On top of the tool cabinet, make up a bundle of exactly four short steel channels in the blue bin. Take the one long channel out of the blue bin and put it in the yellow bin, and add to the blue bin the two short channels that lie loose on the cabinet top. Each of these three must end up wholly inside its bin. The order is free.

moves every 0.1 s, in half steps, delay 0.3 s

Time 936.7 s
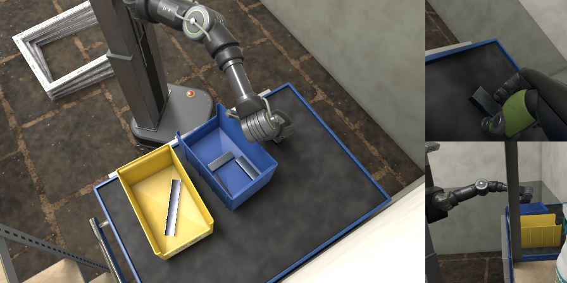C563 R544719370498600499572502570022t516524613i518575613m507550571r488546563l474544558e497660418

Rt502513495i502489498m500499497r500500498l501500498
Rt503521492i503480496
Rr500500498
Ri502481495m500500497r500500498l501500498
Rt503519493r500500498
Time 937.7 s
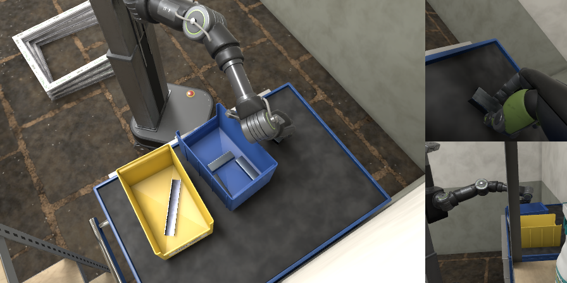C563 R544719370498600499572502570010t515532613i518567613m507549565r488546559l475544554e497660418

R497446504500510500500m500500498r500500498
R497434504500522500500
R499432503501532502500e495450525
R499436503501536502500e495450528
R499442503499538503500
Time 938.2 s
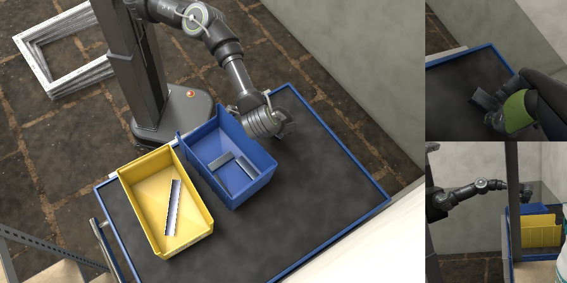C563 R544711370498600499575502566010t515533613i520568613m507550562r488546557l475544552e496654420

R499446503499538503500
R499448503501538502500
R499450503501536502500t505519493m500501499r500501499l500501500
R496452502499536503500
R494452501499538503500
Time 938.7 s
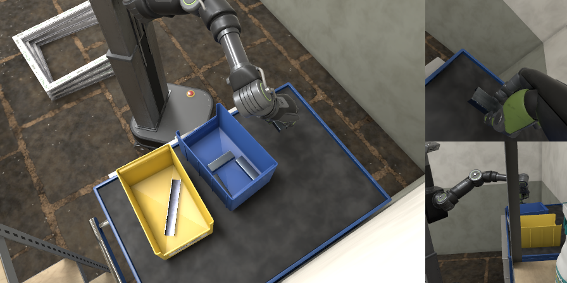C563 R545696370497600500593503537010t515533613i520568613m507550562r488546557l475544552e496643429

R491454500501538502500
R488458499501538502500
R480462497499538503500
R475466495499538503500
R469474494501536502500
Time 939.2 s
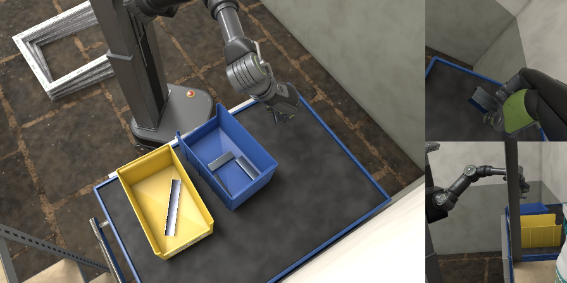C563 R543684370495600503600505504010t516533613i520568613m507551561r488547556l475545551e496637438

R467478493501538502500
R464486492499538503500
R461490491499536503500t505520493r500501499
R460494492499536503500
R459498490501538502500
